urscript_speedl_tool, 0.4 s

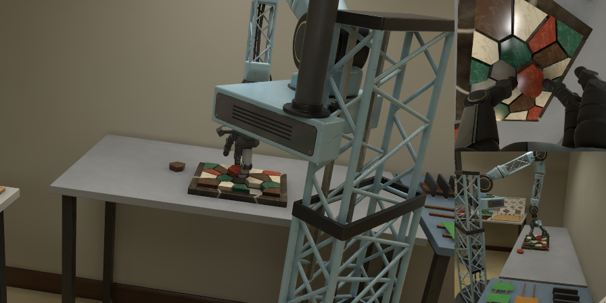R 109 615 1634, -5 97 22, -21 -23 95, 49, tips 0 -37 176, 30 94 176, 0 35 178, -30 98 175. Base. Camera 681, 3 33 94, 99 -11 0

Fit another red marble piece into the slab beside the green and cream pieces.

speedl(in_tool([0.001, -0.007, 0.028, -0.02, 0.01, 0.00]), a=5)
rq_move(198)
set_thumb([0.000, -0.016, 0.004])
set_index([0.000, 0.000, 0.000])
set_middle([0.000, 0.024, 0.007])
set_ring([0.000, 0.000, 0.000])
set_base([0.000, 0.000, 0.000])
